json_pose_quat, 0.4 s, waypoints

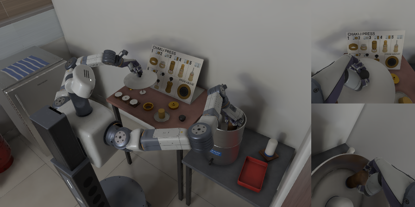R 542 -562 278, 0 0 -100, 16 -99 0, 26, tips 13 19 124, 16 76 125, 6 45 63, -10 42 56, -22 42 51. L 518 49 432, 14 -53 -84, -97 -26 0, 25, tips 15 -26 124, 20 -67 125, 4 -66 126, -13 -61 122, -28 -62 110. Base. Camera -380 -789 1210, 59 48 -65, 57 -82 -8
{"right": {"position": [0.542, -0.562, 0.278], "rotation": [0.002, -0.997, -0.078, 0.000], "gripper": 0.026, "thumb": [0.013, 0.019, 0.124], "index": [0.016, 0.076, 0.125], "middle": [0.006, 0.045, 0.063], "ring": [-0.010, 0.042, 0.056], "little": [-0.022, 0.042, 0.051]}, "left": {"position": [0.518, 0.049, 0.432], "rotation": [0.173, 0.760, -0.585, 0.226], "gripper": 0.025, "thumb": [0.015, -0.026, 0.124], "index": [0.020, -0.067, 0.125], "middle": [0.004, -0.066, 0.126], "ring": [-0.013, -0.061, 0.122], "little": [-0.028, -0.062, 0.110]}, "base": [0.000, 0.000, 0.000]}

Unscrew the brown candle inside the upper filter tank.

{"right": {"position": [0.541, -0.563, 0.278], "rotation": [0.002, -0.867, -0.498, 0.002], "gripper": 0.011, "thumb": [0.019, 0.050, 0.115], "index": [0.020, 0.044, 0.115], "ring": [-0.011, 0.042, 0.056], "little": [-0.021, 0.042, 0.051]}, "left": {"position": [0.517, 0.048, 0.433], "gripper": 0.010, "thumb": [0.019, -0.052, 0.115], "index": [0.021, -0.050, 0.121], "middle": [0.004, -0.055, 0.121], "ring": [-0.012, -0.061, 0.121]}}
